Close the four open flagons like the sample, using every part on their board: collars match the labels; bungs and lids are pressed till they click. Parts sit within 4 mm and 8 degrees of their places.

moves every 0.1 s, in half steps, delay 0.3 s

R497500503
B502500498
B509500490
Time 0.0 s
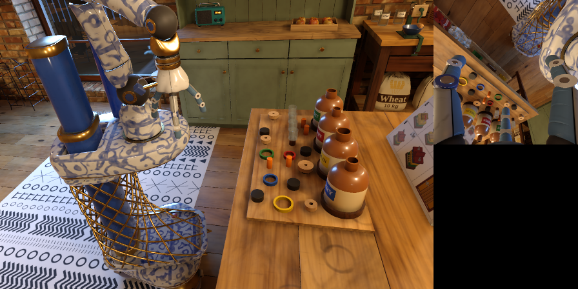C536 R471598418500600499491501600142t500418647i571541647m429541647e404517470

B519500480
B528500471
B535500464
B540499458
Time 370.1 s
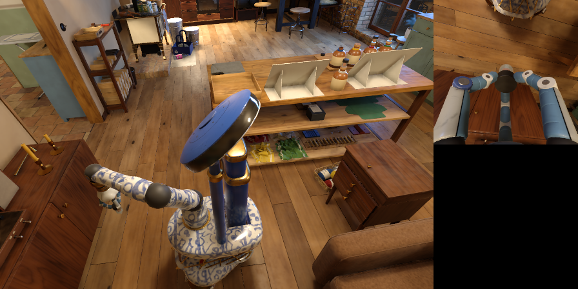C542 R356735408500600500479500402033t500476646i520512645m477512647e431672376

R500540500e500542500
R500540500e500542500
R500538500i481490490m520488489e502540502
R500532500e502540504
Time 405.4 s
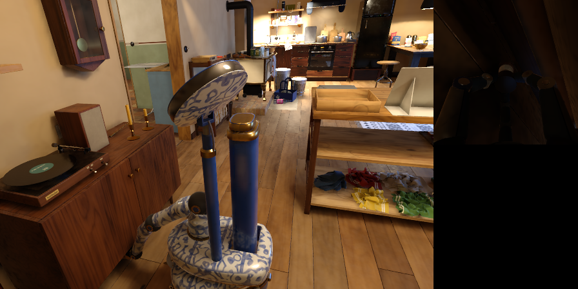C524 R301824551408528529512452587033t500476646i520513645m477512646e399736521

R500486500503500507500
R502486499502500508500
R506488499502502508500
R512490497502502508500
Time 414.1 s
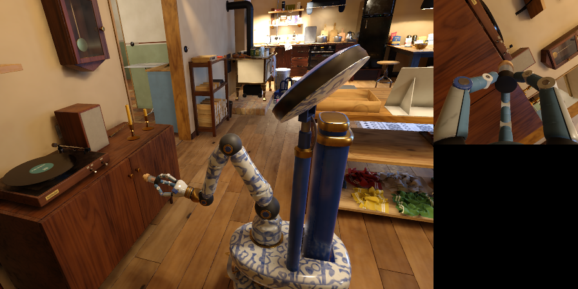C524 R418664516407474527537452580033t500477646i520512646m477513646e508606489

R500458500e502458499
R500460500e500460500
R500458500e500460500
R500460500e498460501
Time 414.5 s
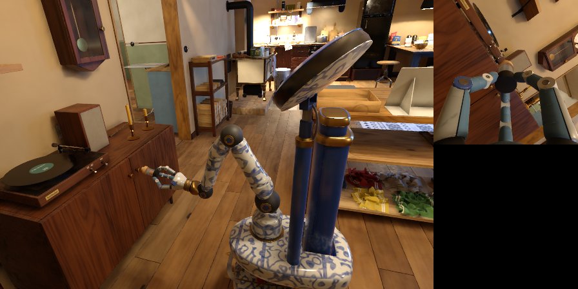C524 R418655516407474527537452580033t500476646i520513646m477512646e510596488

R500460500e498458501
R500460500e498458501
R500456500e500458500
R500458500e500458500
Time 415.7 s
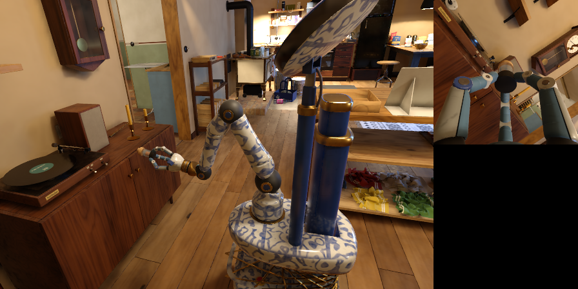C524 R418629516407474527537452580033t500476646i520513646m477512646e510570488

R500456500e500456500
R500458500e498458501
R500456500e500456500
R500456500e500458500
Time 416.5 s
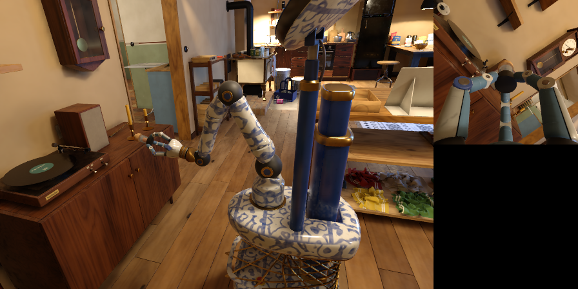C524 R418611516407474527537452580033t500476646i520512646m477512646e510552488

R500460500e498458501
R500458500e500458500
R500456500e500458500
R500456500e500458500
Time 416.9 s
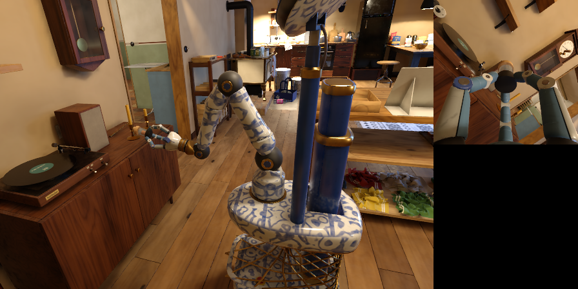C524 R418602516407474527537452580033t500476646i520512646m477512646e509543488

R500456500e500458500
R500458500e500458500
R500460500e498460501
R500458500e500458500
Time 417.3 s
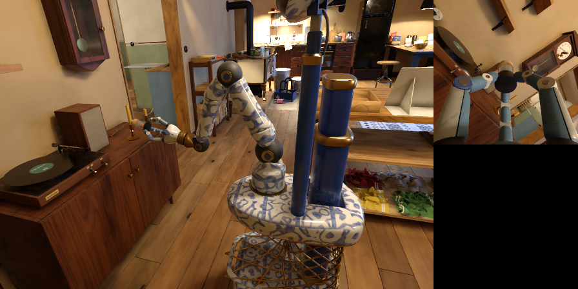C524 R418593516407474527537452580033t500476646i520512646m477512646e509534488

R500458500e500458500
R500458500e500458500
R500462500e496460502
R502468499e488464503
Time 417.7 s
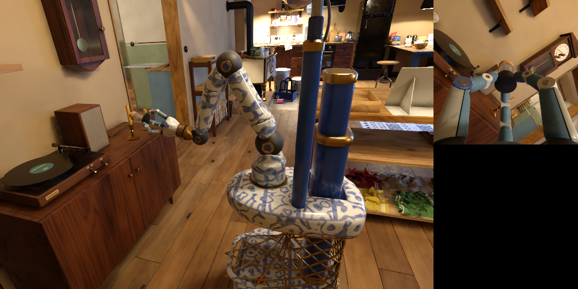C524 R418583516407474527537452580033t500476646i520512646m477512646e509525488

R500476500e488472503
R500482500e494480501
R500488500
hold
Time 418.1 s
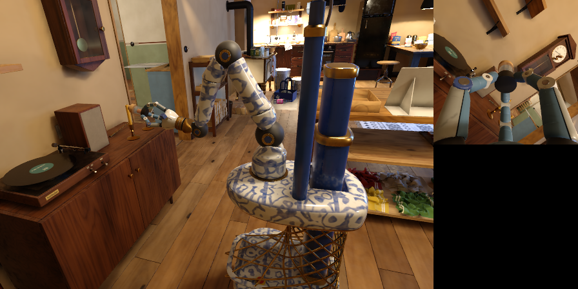C524 R418577516407474527537452580033t500476646i520512646m477512646e508518489

hold
hold
hold
R501494502e500494500
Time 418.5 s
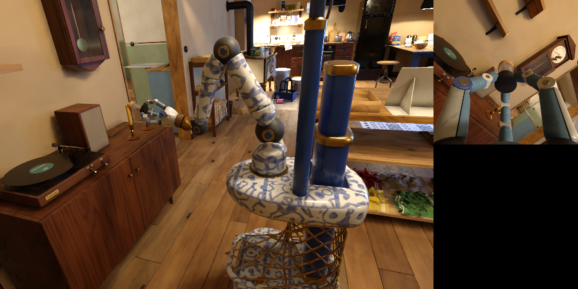C524 R418575516407474527537452580033t500476646i520512646m477512646e508517489

R501482502e500482500
R500466500e500468500
R500454500i480489490m520488490e504456500
R500444500e512450497
R500448500e508452498
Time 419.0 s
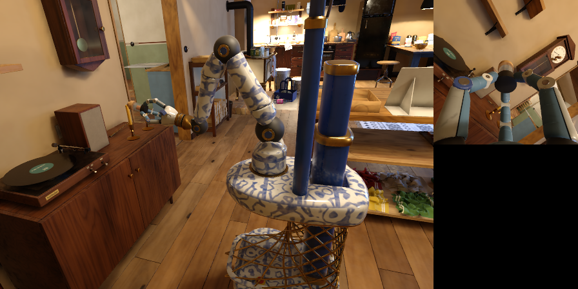C524 R418573516407474527537452580033t500476646i520512646m477512646e508513489

R502454499e504456498
R500462500e498460501
R500462500e498460501
R500458500e500460500
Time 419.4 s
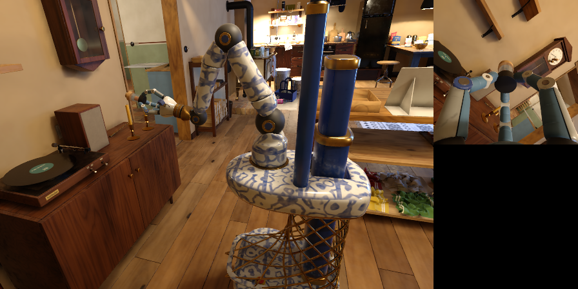C524 R418562516407474527537452580033t500476646i520513646m477511646e510503488

R500458500e500458500
R500458500e498458501
R500460500e496458502
R500466500e490462502
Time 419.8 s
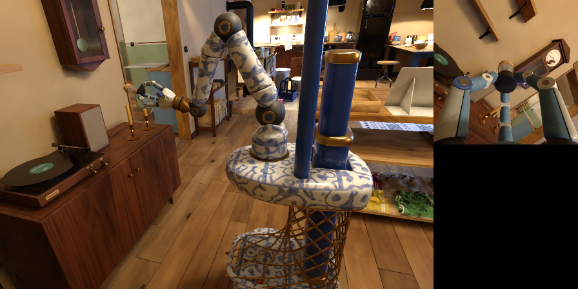C524 R418552516407474527537452580033t500476646i520513646m477511646e510495488

R500480500m521490490e488476503
hold
hold
hold
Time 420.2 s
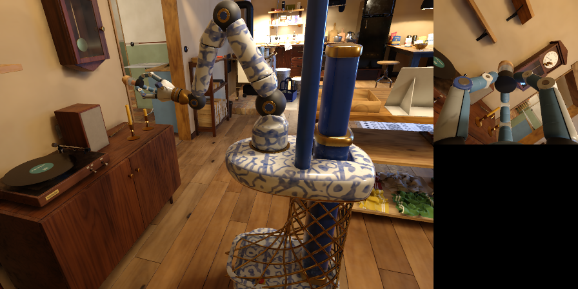C524 R418546516407474527537452580033t500476646i520513646m477511646e508487489

hold
hold
hold
B500499502
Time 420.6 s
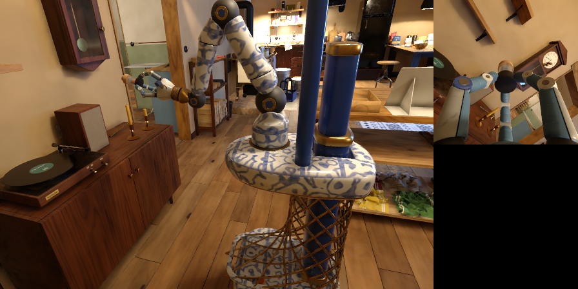C524 R418546516407474527537452580033t500476646i520513646m477512646e508487489

B500497504
B500495506
B501494508
B501493510
B501492511
Ri481488489 B501491512
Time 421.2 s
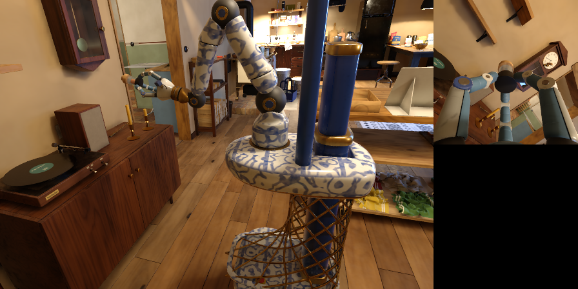C524 R418546516407474526536452580033t500476646i520513646m477512646e508487490

B501490513
B501490514
B502489515
B502489515
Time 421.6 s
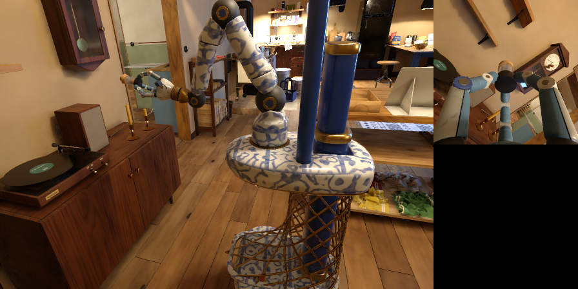C524 R417546514406474523533452581033t500476646i520512646m477512646e508487492

B501490514
B501491513
B501491512
B501491511
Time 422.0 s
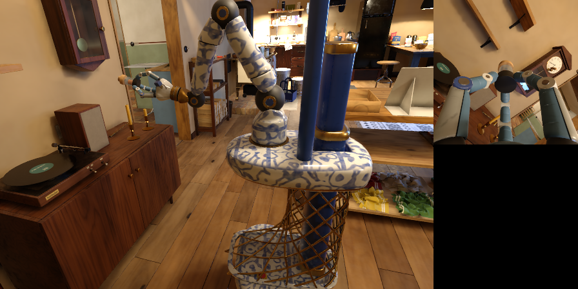C524 R416546513405474519530452583033t500476646i520512646m477512646e508487494

B501493509
B501495508
B501496506
hold
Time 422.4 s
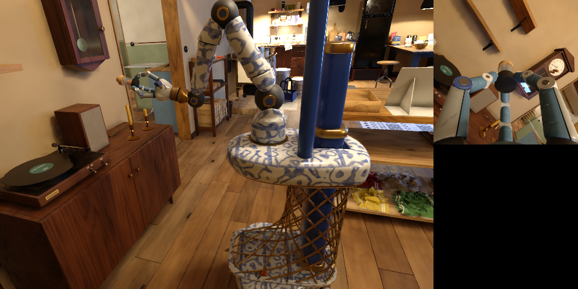C524 R415546511405474515527452584033t500476646i520512646m477512646e508487496

B500499501
hold
B500499501
B500499501
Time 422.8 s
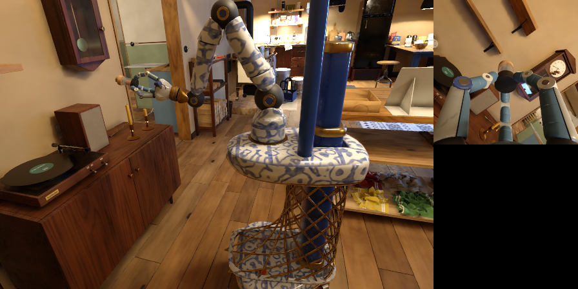C524 R415546511404474514526452584033t500476646i520512646m477512646e507487496

B500498502
B500498503
B500498503
B500498503
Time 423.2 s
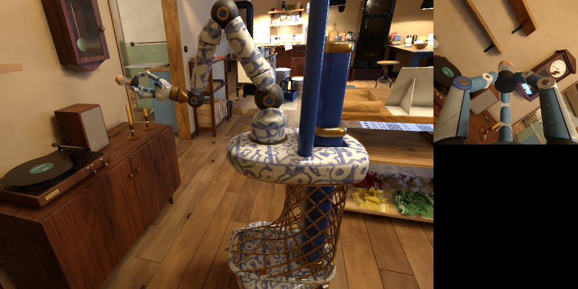C524 R415546511404474514525452584033t500476646i520512646m477512646e507487496

B501497504
B501496505
B500496505
B500496505
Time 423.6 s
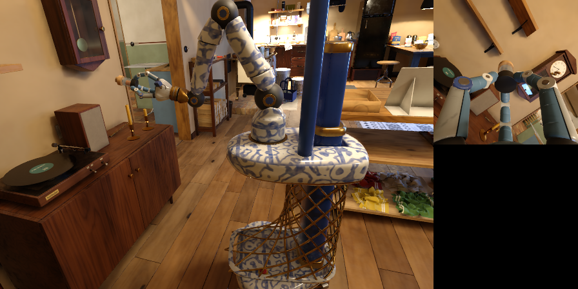C524 R415546510404474513525452584033t500476646i520512646m477512646e507487497

B501496506
B501496506
B501495507
B500495507
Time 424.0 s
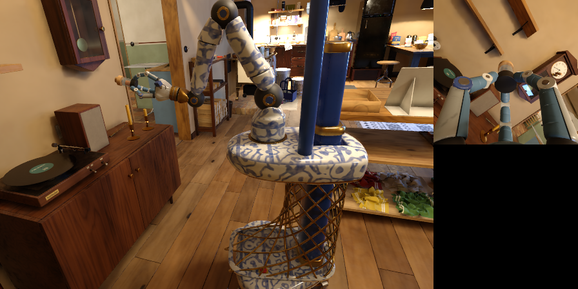C524 R415546510404474512523452585033t500476646i520512646m477512646e507487498

B500495507
B501495507
B501494507
B501494507
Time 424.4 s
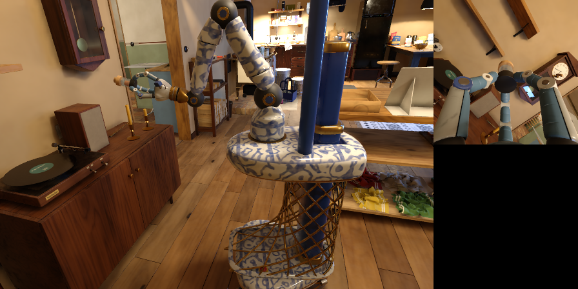C524 R414546509404474510521452585033t500476646i520512646m477512646e507487499

B500494508
B501495508
B501495507
B501495507
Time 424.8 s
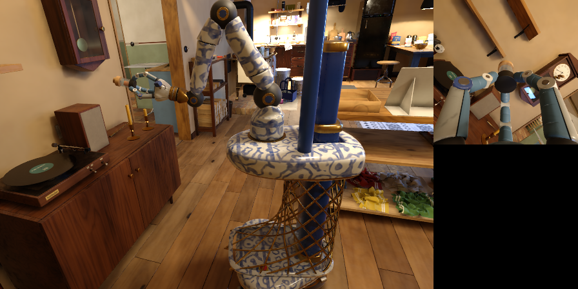C524 R414546508404474508520452585033t500476646i520512646m477512646e507487500

B500494508
B500494507
B501495507
B501496507
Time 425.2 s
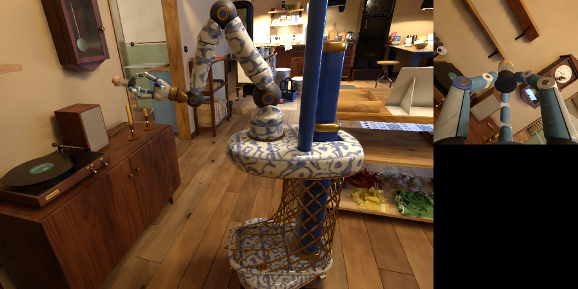C524 R413546507404474506518452586033t500476646i520512646m477512646e507487501

B501495507
B500495506
B500496505
B501496505
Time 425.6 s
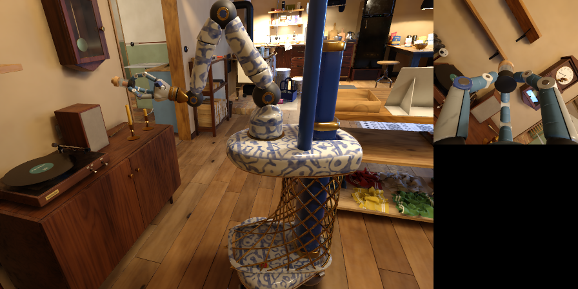C524 R413546506403474504516452586033t500476646i520512646m477512646e506487502

B501496505
B500497505
B500497504
B500497503
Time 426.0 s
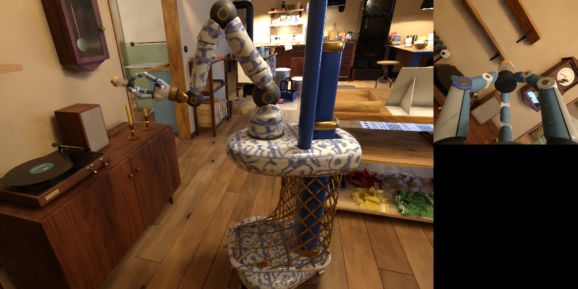C524 R413546505403474502515452586033t500476646i520512646m477512646e506487503

B500498503
B500499503
hold
B501499501
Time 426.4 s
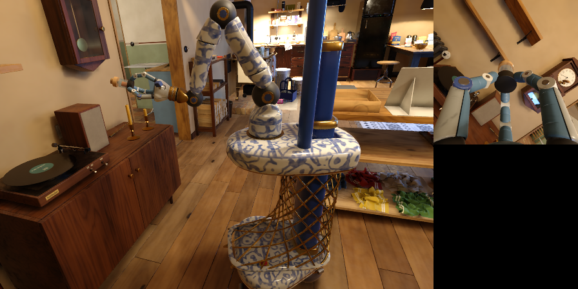C524 R412546505403474501514452587033t500476646i520512646m477512646e506487503

hold
hold
hold
B500499501
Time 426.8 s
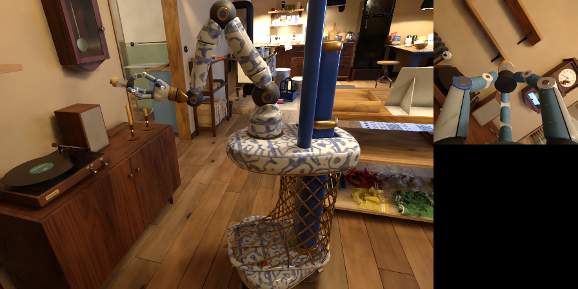C524 R412546505403474500513452587033t500476646i520512646m477512646e506487503

B500498502
B500498503
B500498503
B500498503
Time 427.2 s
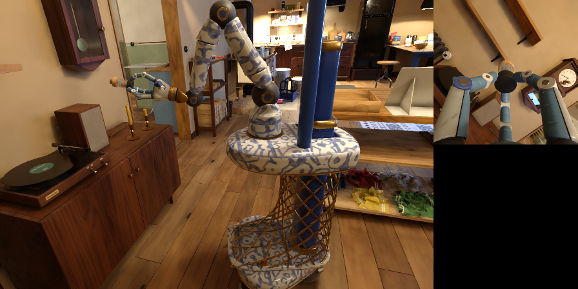C524 R412546505403474500513452587033t500476646i520512646m477512646e506487504

B500497504
B500496505
B501496505
B501496505
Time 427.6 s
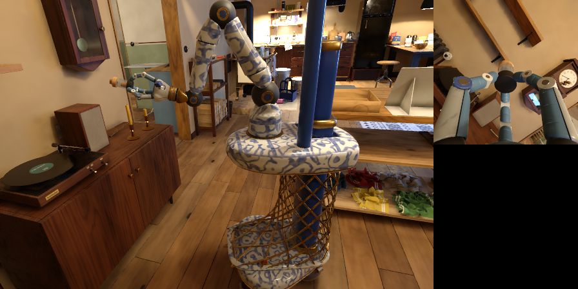C524 R412546504403474499512452587033t500476646i520512646m477512646e506487504

B501496506
B500496506
B500495506
B501495507
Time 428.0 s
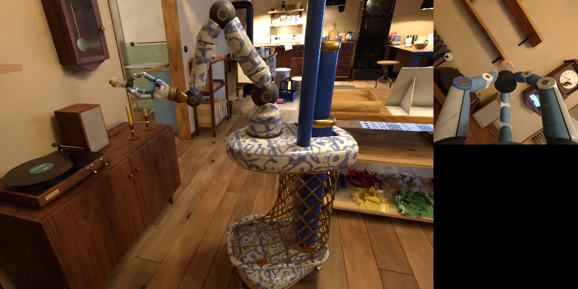C524 R412546504403474498511452587033t500476646i520512646m477512646e506487505

B501495507
B501495507
B500494507
B500494508
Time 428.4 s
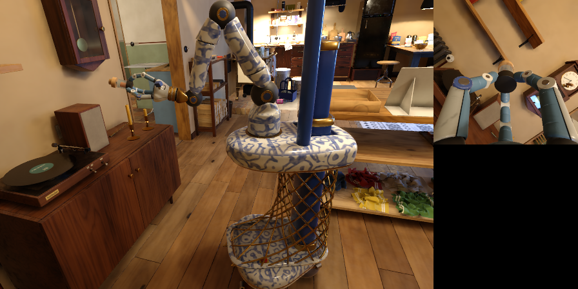C524 R412546503404474496509452587033t500476646i520512646m477512646e505487506

B501495508
B501495507
B501494507
B501494508
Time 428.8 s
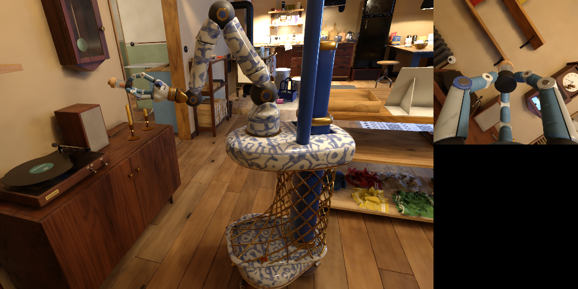C524 R412546502404474494507452587033t500476646i520512646m477512646e505487507

B501495508
B500495507
B500495506
B501495506
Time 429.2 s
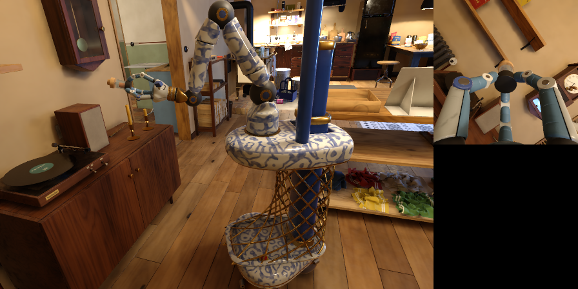C524 R411546501404474492505452588033t500476646i520512646m477512646e504487508

B501495506
B500496506
B500496506
B501496505
